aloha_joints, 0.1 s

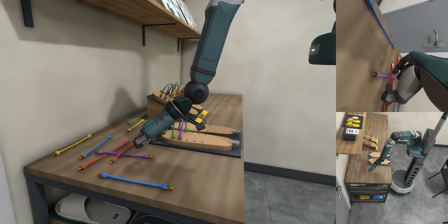R joints -34 73 93 -35 -52, 581 332 42, 57 -19 -80, 30 96 -1, 17, tips 16 24 106, 17 69 107, 6 44 74. Torso joints 805. Base. Camera 219 822 307, 48 -84 -25, -87 -50 1
[-0.595, 1.271, 1.615, -0.611, -0.899, 0.18, 0.016, 0.024, 0.106, 0.017, 0.069, 0.107, 0.006, 0.044, 0.074, 0.805, 0.000, 0.000, 0.000]

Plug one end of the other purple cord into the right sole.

[-0.599, 1.290, 1.597, -0.617, -0.904, 0.16, 0.017, 0.025, 0.106, 0.017, 0.068, 0.107, 0.006, 0.044, 0.074, 0.806, 0.000, 0.000, 0.000]
